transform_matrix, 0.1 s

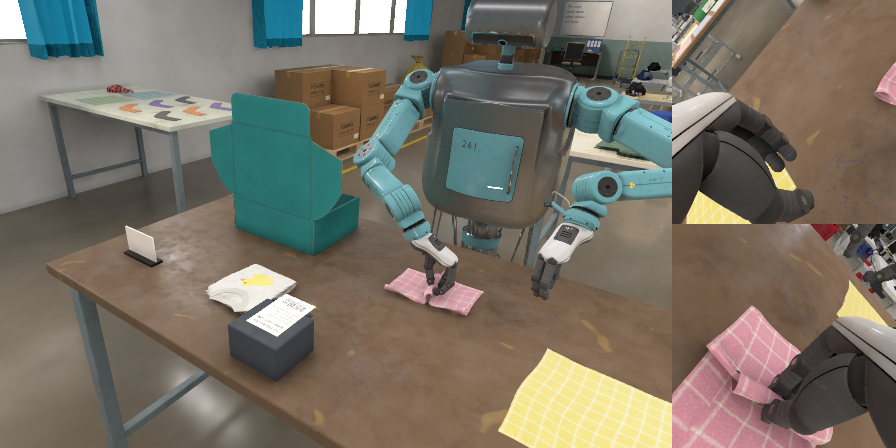R 506 44 816, 0 1 -100, 1 100 1, 0, tips 14 35 125, 21 49 125, 4 50 126. L 508 268 903, 0 0 -100, -98 20 0, 31, tips 16 -24 124, 21 -70 125, 4 -69 125. Base. Camera 1413 339 1395, -76 -50 -42, -56 83 3
right matrix: -1.000 0.009 0.002 0.506 0.009 1.000 0.011 0.044 -0.001 0.011 -1.000 0.816; gripper: 0.000; thumb: 0.014 0.035 0.125; index: 0.021 0.049 0.125; middle: 0.004 0.050 0.126
left matrix: -0.204 -0.979 0.001 0.508 -0.979 0.204 0.002 0.268 -0.002 0.000 -1.000 0.903; gripper: 0.031; thumb: 0.016 -0.024 0.124; index: 0.021 -0.070 0.125; middle: 0.004 -0.069 0.125
base: 0.000 0.000 0.000

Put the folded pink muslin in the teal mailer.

right matrix: -1.000 0.010 0.000 0.506 0.010 1.000 0.009 0.043 0.000 0.009 -1.000 0.817; thumb: 0.016 0.056 0.119; index: 0.019 0.037 0.120; middle: 0.004 0.045 0.123
